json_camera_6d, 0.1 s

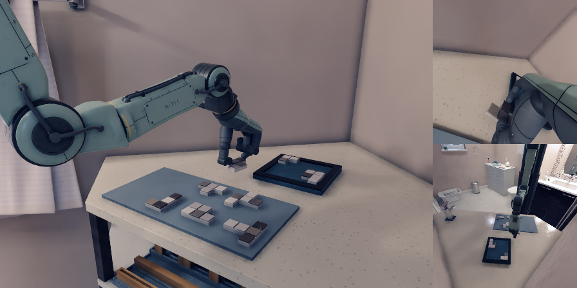R 57 51 859, -2 95 30, 71 -20 68, 26, tips 23 25 129, 23 87 130, 8 54 76, -13 52 67. Base. Camera 362, -1 -95 -31
{"arm": {"position": [0.057, 0.051, 0.859], "rotation": [-0.705, -0.223, 0.673, 0.709, -0.201, 0.676], "gripper": 0.026, "thumb": [0.023, 0.025, 0.129], "index": [0.023, 0.087, 0.130], "middle": [0.008, 0.054, 0.076], "ring": [-0.013, 0.052, 0.067]}, "base": [0.000, 0.000, 0.000]}

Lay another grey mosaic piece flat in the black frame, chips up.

{"arm": {"position": [0.084, 0.049, 0.862], "rotation": [-0.476, -0.259, 0.841, 0.879, -0.137, 0.456], "gripper": 0.011, "thumb": [0.023, 0.036, 0.126], "index": [0.024, 0.076, 0.126], "middle": [0.008, 0.054, 0.076], "ring": [-0.013, 0.052, 0.067]}, "base": [0.000, 0.000, 0.000]}
